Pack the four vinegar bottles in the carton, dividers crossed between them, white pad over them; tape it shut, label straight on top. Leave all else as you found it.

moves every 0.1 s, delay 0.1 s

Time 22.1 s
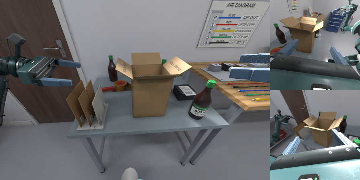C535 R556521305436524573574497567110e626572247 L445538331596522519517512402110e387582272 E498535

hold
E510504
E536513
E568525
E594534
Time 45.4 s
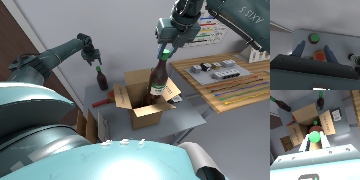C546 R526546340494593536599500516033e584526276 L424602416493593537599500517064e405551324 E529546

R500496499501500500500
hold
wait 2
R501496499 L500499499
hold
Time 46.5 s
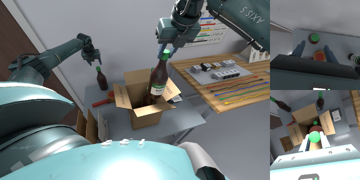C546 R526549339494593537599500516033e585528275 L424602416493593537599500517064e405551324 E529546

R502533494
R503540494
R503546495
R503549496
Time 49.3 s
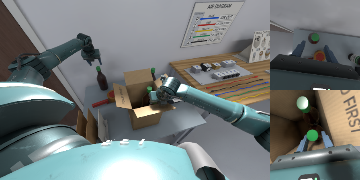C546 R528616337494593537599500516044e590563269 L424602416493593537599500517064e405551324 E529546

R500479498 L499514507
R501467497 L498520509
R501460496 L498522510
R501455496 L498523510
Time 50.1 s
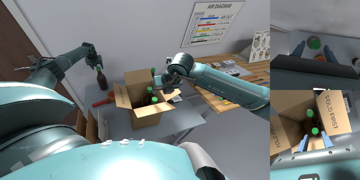C546 R528589334494593537599500516044e593549271 L422618423494593537599500517064e417557329 E529546

L500502501
hold
L500500500500500500460
L500500500500500500460
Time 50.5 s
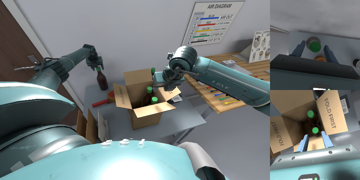C546 R528587334494593537599500516044e593549271 L422619424494593537599500517064e417557330 E529546

L500500500500500500460
L500500500500500500460
L500500500500500500460
L500500500500500500464
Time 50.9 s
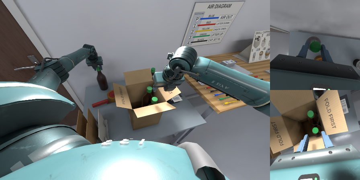C546 R528587334494593537599500516044e593549271 L422619424494593537599500517033e417557330 E529546

hold
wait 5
L500500501
hold
hold
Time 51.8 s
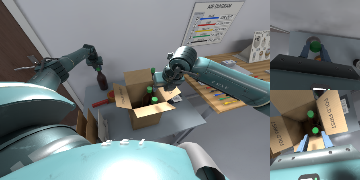C546 R528587334494593537599500516044e593549271 L422619424494593537599500517033e417557330 E529546

R509499496501502500500 L500489500
R520498491502504500500 L501476500
R534496485503506500500 L502456499
R543494480505507499500 L505443497
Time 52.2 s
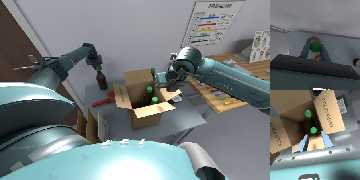C547 R534586331496592539599499512044e600549265 L423614423493593536599501517033e416554329 E529546

R547494478506508499500 L504436494
R548494478505509499500 L505438493
R548494478505509499500 L508442492502499499500
R548495478505509499500 L511444489
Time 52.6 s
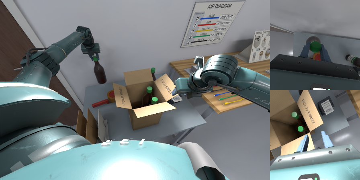C546 R554583323502588547600498500044e614549250 L424589421493593536599501517033e412546328 E529546

R549495478505509499500 L515445485501498499500
R549494478505509499500 L516446482
R548494478505508499500 L518448481502498500500
R548494478505508499500e517494449 L518448480502498500500
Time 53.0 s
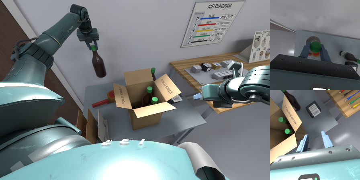C546 R574581313509585553599498486044e624549230 L430567415492593535598501519033e411540328 E529546

R549494478505509499500 L518448480501498499500
R549494478505509499500 L519448480501498499500
R549494478505509499500 L521449479502498499500
R548494477505508499500 L523453476502498500500e508480503
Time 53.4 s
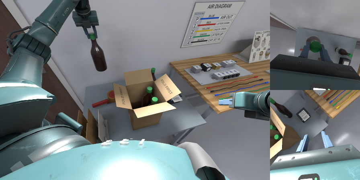C546 R595579304517580557596498474044e628546208 L438547407491593535597501523033e414533330 E529546

R547494477505508499500 L528463470501498500500e502482498
R545495478505508499500 L533475464501498500500e496484495
R537495483504507499500 L536487461501498499500e494485494
R525496488503505499500 L537494460e494488494
